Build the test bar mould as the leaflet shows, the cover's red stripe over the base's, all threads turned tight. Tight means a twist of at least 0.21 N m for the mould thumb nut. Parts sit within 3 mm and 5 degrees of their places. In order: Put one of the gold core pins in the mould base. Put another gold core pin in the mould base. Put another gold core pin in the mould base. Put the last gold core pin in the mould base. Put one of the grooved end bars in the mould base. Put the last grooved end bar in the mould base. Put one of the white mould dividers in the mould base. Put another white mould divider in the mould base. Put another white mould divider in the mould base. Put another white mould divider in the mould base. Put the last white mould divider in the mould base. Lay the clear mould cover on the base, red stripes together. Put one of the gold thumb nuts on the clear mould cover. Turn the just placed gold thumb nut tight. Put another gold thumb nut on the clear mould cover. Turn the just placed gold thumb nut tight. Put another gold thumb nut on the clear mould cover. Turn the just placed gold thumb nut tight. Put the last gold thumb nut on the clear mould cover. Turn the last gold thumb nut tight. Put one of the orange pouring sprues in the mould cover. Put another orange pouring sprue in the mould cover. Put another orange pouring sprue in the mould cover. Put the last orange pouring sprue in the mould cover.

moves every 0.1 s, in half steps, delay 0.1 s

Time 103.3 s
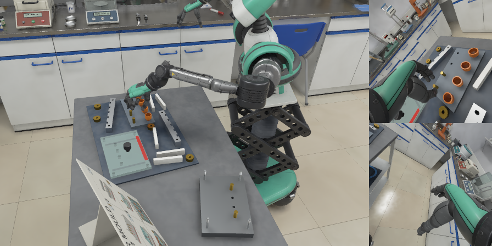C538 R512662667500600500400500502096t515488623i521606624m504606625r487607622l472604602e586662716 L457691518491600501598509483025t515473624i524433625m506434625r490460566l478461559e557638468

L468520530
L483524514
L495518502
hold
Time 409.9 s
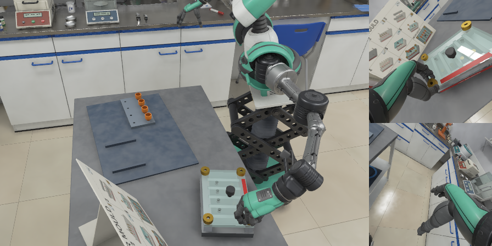C538 R512662667500600500400500502096t515488623i521606624m504606625r487607622l472604602e586662716 L554696388500600500600500501016t525467623i524435625m504436624r490459558l480465559e607651462

hold
Lt492485494i498509497m501508497
Lt497495498i499503499m501503499
Lt500501500i500499500m500499500
Lt500501500i500499500m500498500
Lt499502500i500499500m500498500
Lt499503500i500498500m500498500
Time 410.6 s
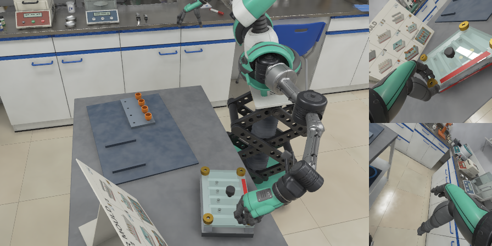C538 R512662667500600500400500502096t515488623i521606624m504606625r487607622l472604602e586662716 L554696388500600500600500500020t526468623i524433625m504434624r490459558l480465559e607651462

Lt498508501i500495500m501495500r500500501l500499500
L502500501500500500500t494510501i500493500m501492500r500502503
Lt493508501i500496500m502491500r500501506l500498501
Lt493505501m501497501l500498501
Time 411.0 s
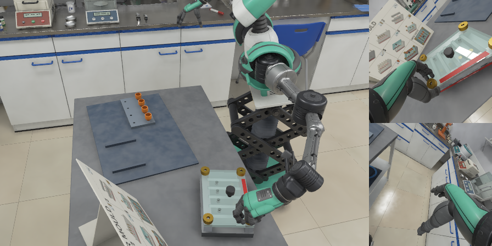C538 R512662667500600500400500502096t515488623i521606624m504606625r487607622l472604602e586662716 L554696388500600500600500499035t521477624i524427625m505427625r491460560l480464559e607651462

hold
Lt497501500r500500502l500499500
L500500500i499500501m501502500l500499500
Lr500500502
hold
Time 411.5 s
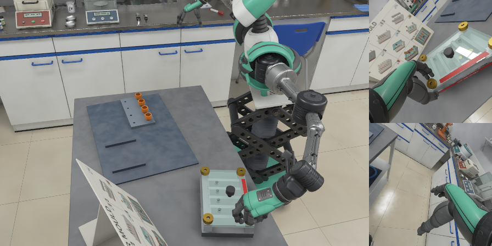C538 R512662667500600500400500502096t515488623i521606624m504606625r487607622l472604602e586662716 L554696388500600500600500499039t515480624i524426626m507426625r490460566l479461560e607651462

hold
L500496500
L501494498501494498500m500499500
L501494498501466498500
L500496500500432500500
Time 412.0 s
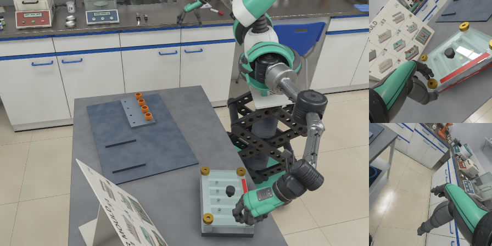C538 R512662667500600500400500502096t515488623i521606624m504606625r487607622l472604602e586662716 L554695388501600500600499503039t515480624i523426626m507426625r490460566l479461560e607650462

L501498503499414502500
L499498502499410502500
L497498501499410502500
L496498500499410502500e505408524
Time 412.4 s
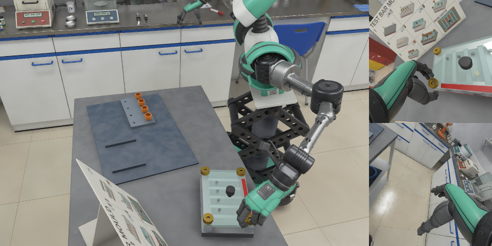C538 R513662667500600500400500502096t515488623i521606624m504606625r487607622l472604602e586662716 L554695388501600501577499564039t515480624i523426626m507425625r490460566l479461560e622640470

L497498501500410500500
L497500501500410500500
L497500501499410502500
L496500498499418502500
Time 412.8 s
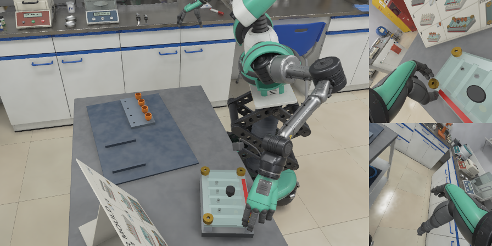C538 R513662667500600500400500502096t515488623i521606624m504606625r487607622l472604602e586662716 L554695388500600500525500597039t515480624i523426626m507425625r490460566l479461560e615622472

L499502497500458500500
L500506500500502500500
L502506501500518500500
hold
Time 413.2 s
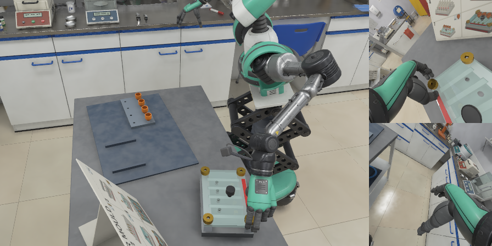C538 R512662667500600500400500502096t515488623i521606624m504606625r487607622l472604602e586662716 L554695388500600500513500599039t515480624i523426626m507425625r490460566l479461560e612620472

L500500500
hold
hold
Lt500495500i500506499m500506500
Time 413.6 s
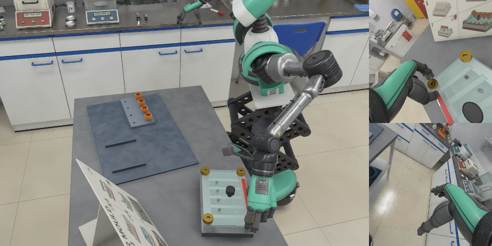C538 R512662667500600500400500502096t515488623i521606624m504606625r487607622l472604602e586662716 L554696388500600500514500599039t515480624i523426626m507425625r490460566l479461560e612620472

Lt500489500m500511500
Li500506500m500510500
Lt500497500i500504500
Lt500502500i500504500m500500499
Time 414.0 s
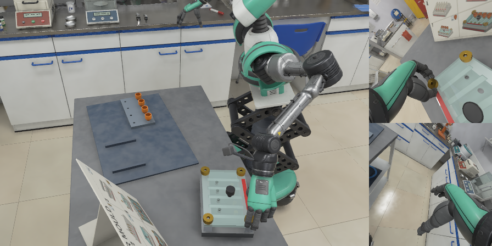C538 R512662667500600500400500502096t515488623i521606624m504606625r487607622l472604602e586662716 L554695388500600500514500599024t515473624i524434625m507434626r490460566l479461560e612620472

Lt500495498i500502499m499504498
Lt502481495i499507498m499510496r500500498l500500498
Lt503471489i498512496m499515494r500500497l501500497
Lt502477492i499510497m500513495
Lr500500497l501500497
Lt501482494i499508498m499511496r500500497
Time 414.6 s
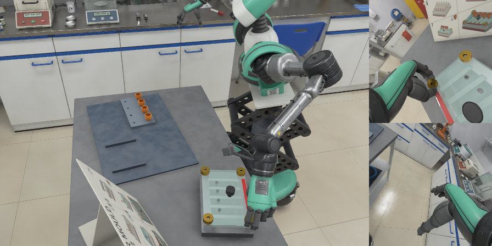C538 R512662667500600500400500502096t515488623i521606624m504606625r487607622l472604602e586662716 L554696388500600500514500599020t515470624i523435625m506435625r491460563l479461557e612620472

Lt501485496i499506499m499510497l500500497
Lr499500497
Lt501485496i499506498l502502502
hold
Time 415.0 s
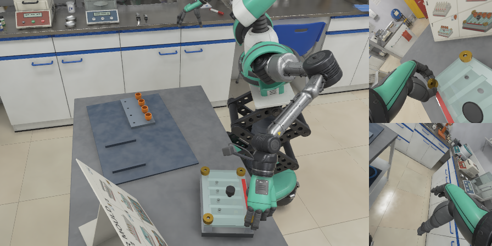C538 R512662667500600500400500502096t515488623i521606624m504606625r487607622l472604602e586662716 L554695388500600500514500599021t515471624i524435625m506435626r490460560l479461554e612620472

Ll502502503
Ll502502503
hold
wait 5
L500500500500514500500
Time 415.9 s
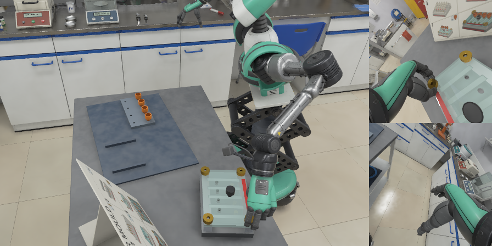C538 R512662667500600500400500502096t515488623i521606624m504606625r487607622l472604602e586662716 L554695388500600500514500599021t515471624i524435625m506435626r490460559l481465558e612620472

L500500500500526500500
L502500501499532502500
L501500503500534500500
L499500502500534500500
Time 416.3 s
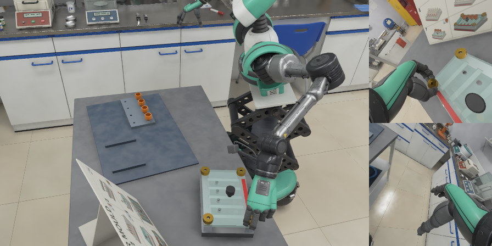C538 R513662667500600500400500502096t515488623i521606624m504606625r487607622l472604602e586662716 L554696388500600500531500595020t518470624i524434625m506436625r490460559l481465558e615623472

L499500502500538500500
L499500502500556500500
L501500503500574500500
L498500504500580500500
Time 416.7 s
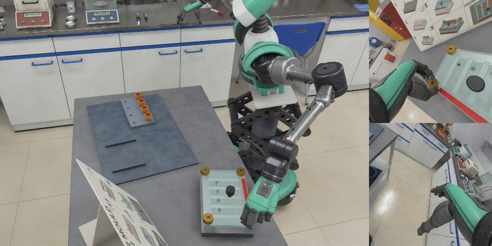C538 R513662667500600500400500502096t515488623i521606624m504606625r487607622l472604602e586662716 L555696388501600500565500576019t521469624i524432625m505437625r490460559l481465558e622634471

L496500505502572501500l500500501
L495500507502554501500t497487496i499511497m501505497
L494500508502536501500t495488496m501504498
L493500510500520500500m501502499
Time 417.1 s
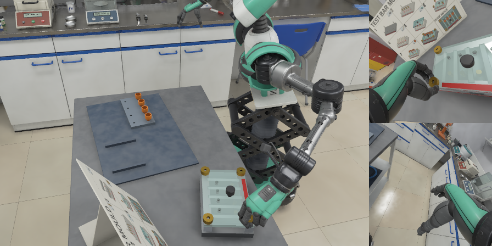C538 R513662667500600500400500502096t515488623i521606624m504606625r487607622l472604602e586662716 L555696387500600500588500547018t523468624i523430625m505440624r490460559l480465559e620644468

Lt492488496m501501499
Li500513497m501500500
hold
hold
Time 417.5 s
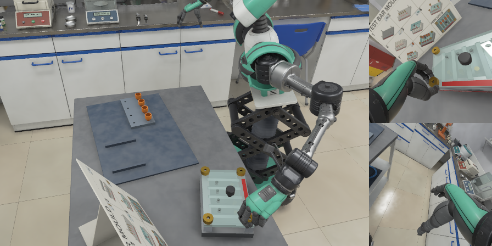C538 R513662667500600500400500502096t515488623i521606624m504606625r487607622l472604602e586662716 L555696387500600499590501545017t524468624i524431625m505440624r490460559l480465559e620645468

Lt496494499i499506499m501500500
Lt500501500i499500500m501500500l500499500
Li499499500m500499500l500499500
Lt500502500i499498500m500498500l501500500
Lt499502500i500498500m500497500l501501500
Lt500503500i500497500m501496500
Lt497509500i500491500m501486500r500500502l500499500
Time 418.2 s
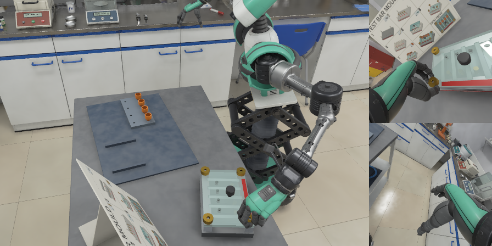C538 R513662667500600500400500502096t515488623i521606624m504606625r487607622l472604602e586662716 L555696387500600499590501544023t524471624i523428625m504438624r490460559l480466558e620645468

Lt494509501i500490500m501484501r500499503
Lt493507500i500492500m502486500r500500503
Lt495503500i500497500m501497500l501498500
Li500503500m501502500r500500502
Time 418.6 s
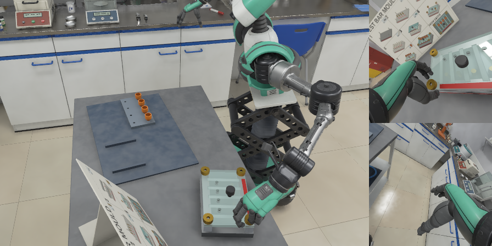C538 R512662668500600500400500502096t515488623i521606624m504606625r487607622l472604602e586662716 L553696389500600500590500543045t517480624i523418625m506422625r490460562l479464559e620645468

Lt498501500i500505500r500500502l500498500
Li500506500m500502500r500500502
Li500505500r500500502l500499500
Lr500500502l500499501
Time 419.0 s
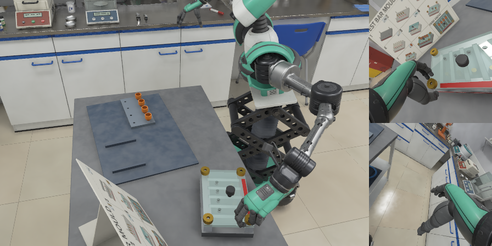C538 R512662667500600500400500502096t515488623i521606624m504606625r487607622l472604602e586662716 L554696388500600500590500543041t515481624i523424625m506425625r490460564l479462559e620645468

L502498501t500499500i500503500m500502500
L502486501t500497500i500501500m500501500
L499474502t501491499i500504500m500504500r500499498l500499498
L493464512t501485498i500507499m500507499r500500497l501500497
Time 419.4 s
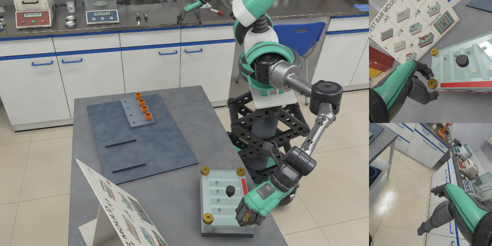C538 R512662667500600500400500502096t515488623i521606624m504606625r487607622l472604602e586662716 L554693389500600500590500543035t515477624i523427625m506427625r490460565l479461559e620644468

L483464530500502500500t500503500i501500500m500499500r500500501l500500501
L466468553500504500500i500497500l500500502
L452478575t499509501m500496501
L444484591502506501500
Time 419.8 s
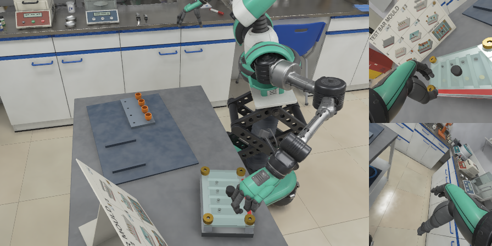C538 R513662667500600500400500502096t515488623i521606624m504606625r487607622l472604602e586662716 L548687398500600500591500542037t515479624i524427625m506427625r490460566l478461560e624640471

L441488597502506501500
L439490598502506501500
L439492598500506500500
L439494598502506501500
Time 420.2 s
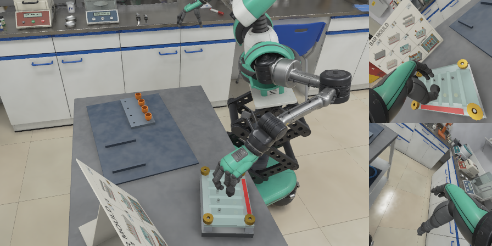C538 R512662667500600500400500502096t515488623i521606624m504606625r487607622l472604602e586662716 L538685416500600500592500539038t515480624i523427625m506426625r490460566l478461560e627636473

L439496596502506501500
L439496596502506501500
L440496598500506500500
L440496598500506500500
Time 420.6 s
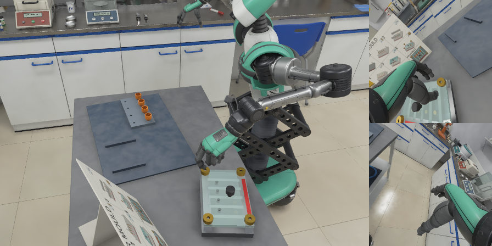C538 R512662667500600500400500502096t515488623i521606624m504606625r487607622l472604602e586662716 L525684438500600500594500535038t515480624i523427625m506426625r490460566l478461560e626630475

L440498598500506500500
L439498596502506501500
L439500598502506501500
L439500598502506501500
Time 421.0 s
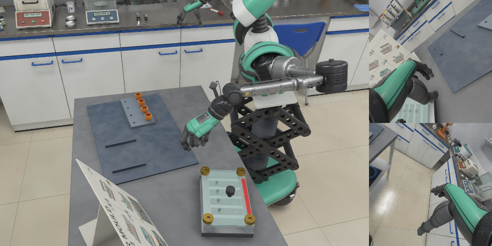C538 R512662667500600500400500502096t515488623i521606624m504606625r487607622l472604602e586662716 L514684455500600500595500531038t515480624i523427625m506426625r490460566l478461560e622627473

L440500598500506500500
L439500596500506500500
L439500596500506500500
L439502598502508501500
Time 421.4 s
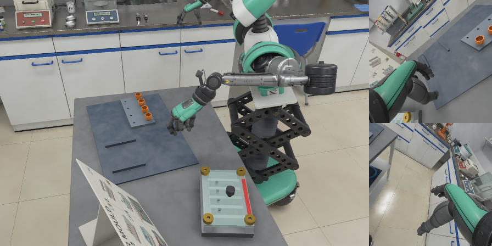C538 R512662667500600500400500502096t515488623i521606624m504606625r487607622l472604602e586662716 L501684477501600499596499527038t515480624i523427625m506426625r490460566l478461560e607628467

L440502598
L440502598500506500500
L439502598499506502500
L439504596499506502500
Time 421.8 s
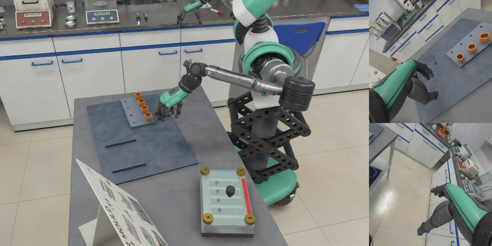C538 R513662667500600500400500502096t515488623i521606624m504606625r487607622l472604602e586662716 L489685498500600499597500523038t515480624i523427625m506426625r490460566l478461560e586643461

L440504594502506501500e358658517
L439506598502506501500e360630542
L439504602500506500500e372584556
L441508603498506499500e384558563
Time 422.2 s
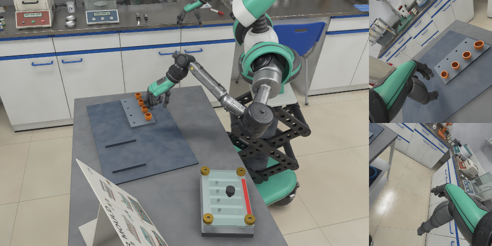C538 R512662667500600500400500502096t515488623i521606624m504606625r487607622l472604602e586662716 L477686517500600500598500519038t515480624i523427625m506426625r490460566l478461560e559669467

L441506601499508502500
L440510598499508502500
L439510596499506502500
L442514595500506500500
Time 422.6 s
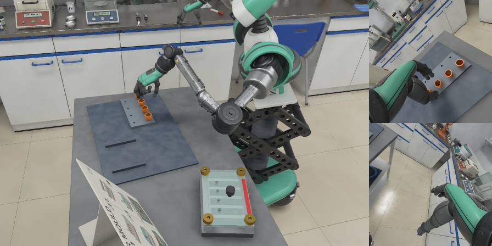C538 R512662667500600500400500502096t515488623i521606624m504606625r487607622l472604602e586662716 L465687537500600499599500515038t515480624i523427625m506426625r490460566l478461560e540676482

L445518594
L451522579501504503500
L461526561501504503500
L475530537
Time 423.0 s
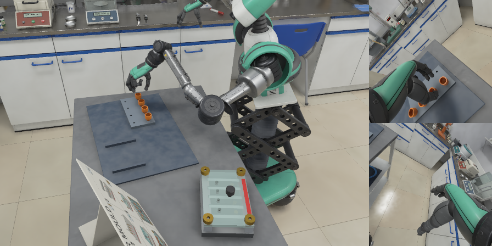C538 R512662667500600500400500502096t515488623i521606624m504606625r487607622l472604602e586662716 L455691553500600499599500512038t515480624i523427625m506426625r490460566l478461560e529678496

L490530518
L498520506
L500508500
hold
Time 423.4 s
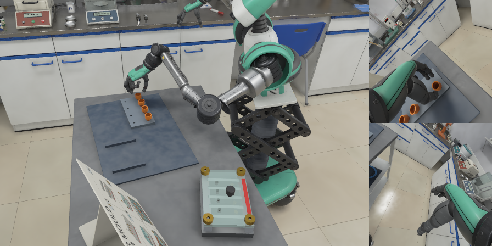C538 R512662667500600500400500502096t515488623i521606624m504606625r487607622l472604602e586662716 L453696556500600500599500511038t515480624i523427625m506426625r490460566l478461560e529679498

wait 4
L502498501
hold
hold
hold
L503514499500502500500
L503526499
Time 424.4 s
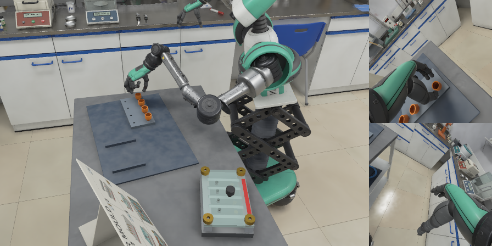C538 R512662667500600500400500502096t515488623i521606624m504606625r487607622l472604602e586662716 L454696556500600500599500511038t515480624i523427625m506426625r490460566l478461560e529680497

L503532499
L500526500e506504496
L500520500
L500512500
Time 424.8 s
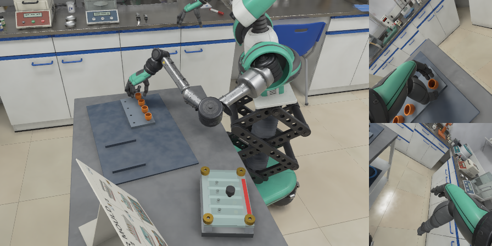C538 R512662667500600500400500502096t515488623i521606624m504606625r487607622l472604602e586662716 L454702556500600500599500510038t515480624i523427625m506426625r490460566l478461560e531681497

hold
hold
hold
Lt500497500i500502500m500503500
Lt500492500i500507500m500509500
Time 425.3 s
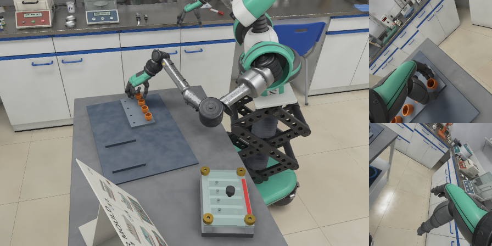C538 R512662667500600500400500502096t515488623i521606624m504606625r487607622l472604602e586662716 L454703556500600500599500510037t515479624i523427625m506427625r490460566l478461560e531682496

Lt500495500i500509500m500505500
Lt500496500i500504500m500505500
Lt500497500i500504500m500504500
hold
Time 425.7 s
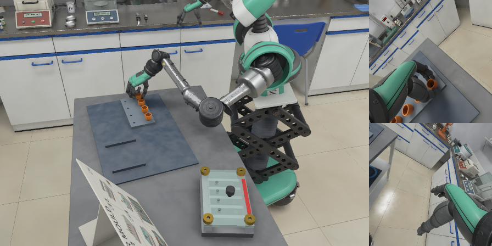C538 R512662667500600500400500502096t515488623i521606624m504606625r487607622l472604602e586662716 L454703556500600500599500510023t515473624i524435625m506435626r490460566l478461560e531682496

Lt500496499m500502499
Lt501485496i499506498m500507497r500500497l501500498
Lt502477492i498511496m500511495
Lt502480494i499510497m500510496r500500497l501500497
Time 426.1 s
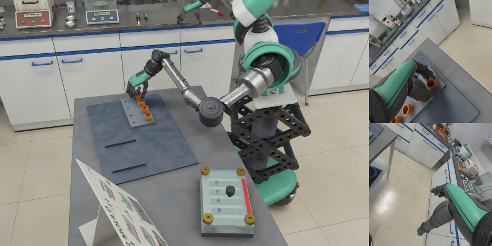C538 R512662667500600500400500502096t515488623i521606624m504606625r487607622l472604602e586662716 L454703556500600500599500510019t515471624i523436625m506437625r490460564l479461558e531682496

Li499511497r500500497
Li499510497r500500497l501500497
Lt502483495i498509497m499509497r500500497
Lt502485495m499508497r500500497l500500498
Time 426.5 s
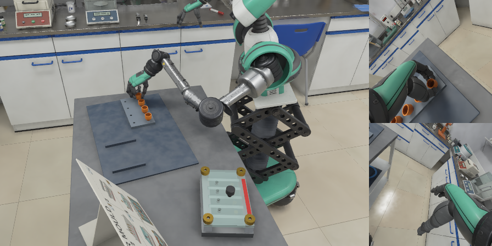C538 R512662667500600500400500502096t515488623i521606624m504606625r487607622l472604602e586662716 L454703556500600500599500510019t515471624i524436625m506437625r490460560l479461555e531682496

Ll502502502
hold
Lt501484496i499508498l502502503
Ll502502503
